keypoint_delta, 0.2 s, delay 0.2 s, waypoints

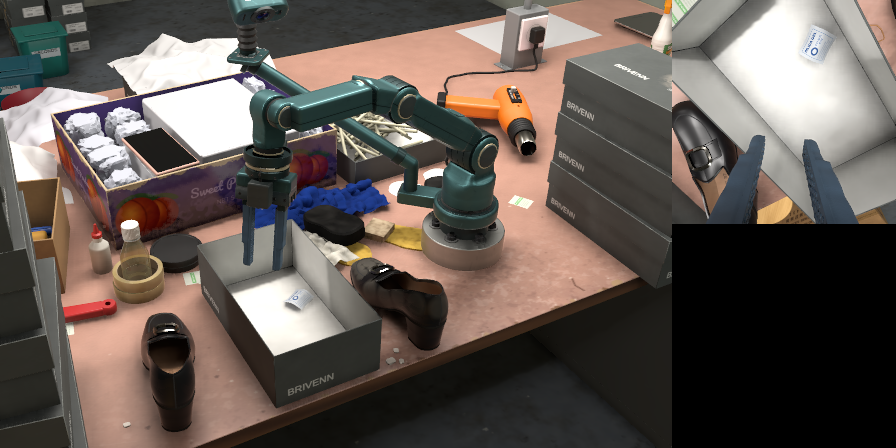R -104 712 987, -7 98 -17, 97 3 -24, 34. Camera 850, 0 55 84, 100 -1 0

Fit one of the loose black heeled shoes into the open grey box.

R485523476435433405430470425
